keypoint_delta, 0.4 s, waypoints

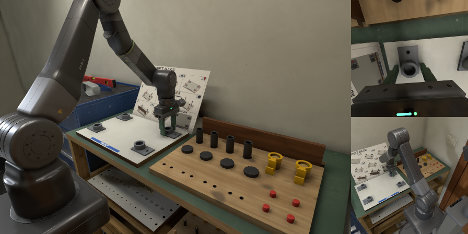R -47 406 858, 0 100 0, -64 0 -77, 59. Base. Camera 443, -1 37 93, 100 4 0

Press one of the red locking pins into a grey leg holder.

R500478498482500478520501524 B500500500
